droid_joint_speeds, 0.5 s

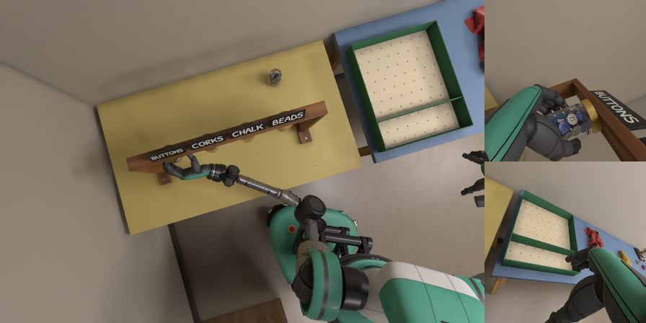R joints 86 63 -42 126 -106 103 -128, 446 -221 352, 0 0 -100, 100 0 0, 96, tips 15 -12 123, 21 106 124, 4 106 125, -13 107 122, -28 104 102. L joints 49 -9 74 98 -1 14 63, 379 712 282, 62 66 42, 73 -68 0, 50, tips 17 -15 125, 21 -80 126, 4 -80 126, -13 -78 122, -28 -76 109. Torso joints 218. Base. Camera 327 463 1247, 7 2 -100, 14 -99 -1

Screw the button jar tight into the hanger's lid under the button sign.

[0.00, 0.01, 0.00, 0.00, 0.00, 0.00, 0.00, 0.00, 0.000, 0.000, 0.000, 0.000, 0.000, 0.000, 0.000, 0.000, 0.000, 0.000, 0.000, 0.000, 0.000, 0.000, 0.000, -0.10, 0.03, -0.08, 0.02, 0.28, -0.04, -0.19, 0.41, 0.005, 0.026, 0.002, 0.001, -0.015, 0.000, 0.000, -0.010, 0.001, -0.001, -0.012, 0.001, 0.000, -0.007, 0.000, 0.000, 0.000, 0.000, 0.000]
